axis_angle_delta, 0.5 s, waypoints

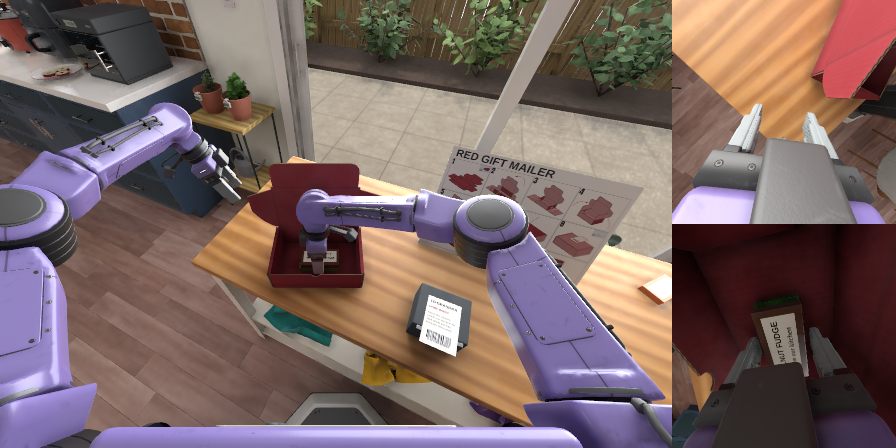R 514 49 31, 0 0 -100, 100 0 0, 70. L 650 288 170, 1 -38 -92, -97 -21 8, 60. Base. Head 0 50. Camera 127 0 646, 64 0 -77, 0 -100 0

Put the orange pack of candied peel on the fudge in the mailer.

right position: -1.1 -3.5 9.8; rotation: 0.01 -0.03 -1.00 4.6
left position: 0.0 0.0 0.0
base: 0.0 0.0 0.0
head: 0.2 -0.1
